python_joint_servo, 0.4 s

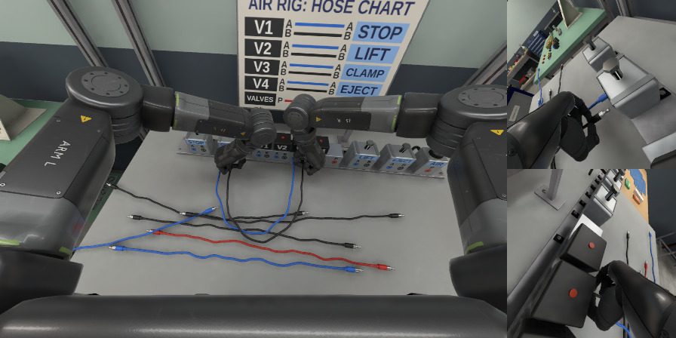R joints 89 28 -109 88 -88 93 -14, 447 -165 893, -4 29 -96, -31 -91 -26, 0, tips 17 37 106, 19 56 107, 7 44 68, -10 42 59, -21 40 54. L joints 92 6 -116 83 -94 98 -19, 446 74 894, -5 -5 -100, -8 -100 5, 0, tips 18 -38 104, 19 -54 107, 6 -45 63, -10 -42 56, -22 -42 51. Torso joints 345. Base. Head 0 54. Camera 72 -1 1426, 58 0 -82, 0 -100 0
right.servo_j([1.562, 0.481, -1.905, 1.531, -1.544, 1.623, -0.252])
right.gripper.move(0.000)
right.move_thumb(0.017, 0.037, 0.106)
right.move_index(0.019, 0.056, 0.107)
right.move_middle(0.007, 0.044, 0.068)
right.move_ring(-0.010, 0.042, 0.059)
right.move_little(-0.021, 0.040, 0.054)
left.servo_j([1.602, 0.112, -2.018, 1.450, -1.644, 1.708, -0.328])
left.gripper.move(0.000)
left.move_thumb(0.018, -0.038, 0.104)
left.move_index(0.019, -0.054, 0.107)
left.move_middle(0.006, -0.045, 0.063)
left.move_ring(-0.010, -0.042, 0.056)
left.move_little(-0.022, -0.042, 0.051)
torso.move(0.345)
base.move(0.000, 0.000, 0.000)
head.move(-0.001, 0.944)

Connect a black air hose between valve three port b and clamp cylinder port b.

right.servo_j([1.563, 0.483, -1.905, 1.534, -1.545, 1.624, -0.250])
right.gripper.move(0.011)
right.move_thumb(0.017, 0.029, 0.106)
right.move_index(0.017, 0.065, 0.108)
right.move_middle(0.006, 0.044, 0.073)
right.move_ring(-0.010, 0.041, 0.064)
right.move_little(-0.021, 0.039, 0.059)
left.servo_j([1.601, 0.111, -2.018, 1.446, -1.644, 1.708, -0.331])
left.move_thumb(0.021, -0.059, 0.090)
left.move_index(0.024, -0.033, 0.091)
left.move_ring(-0.010, -0.043, 0.056)
left.move_little(-0.021, -0.041, 0.051)
head.move(-0.003, 0.943)
